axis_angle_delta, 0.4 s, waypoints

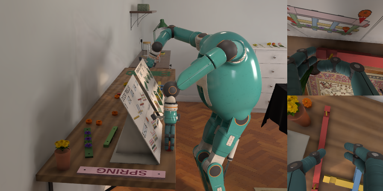R 446 -295 113, 42 -6 -91, 6 -99 9, 39, tips 0 -29 145, 12 27 147, -12 27 147. L 472 592 15, 5 18 -98, -25 -95 -18, 11, tips 0 -20 113, 12 -48 147, -12 -47 146. Base. Camera 795 1823 582, -16 -95 -27, -99 17 1

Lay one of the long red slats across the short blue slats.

right position: 0.0 -0.1 0.0; gripper: 3.9; thumb: 0.0 0.0 0.0; index: 0.0 0.0 0.0; middle: 0.0 0.0 0.0
left position: -0.7 -3.9 0.0; rotation: -0.94 -0.33 -0.06 0.9; gripper: 0.0; thumb: 0.0 0.2 -0.4; index: 0.0 0.9 0.0; middle: 0.0 0.6 0.1
base: 0.0 0.0 0.0
